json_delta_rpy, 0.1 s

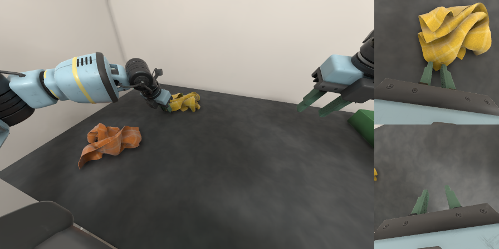R 613 -179 152, 34 8 -94, 2 -100 -8, 40. L 666 280 18, 50 -9 -86, -17 -99 0, 20. Base. Head 20 40. Camera 251 29 325, 72 26 -64, 34 -94 0

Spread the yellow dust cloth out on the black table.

{"left": {"grip": 0.15}}
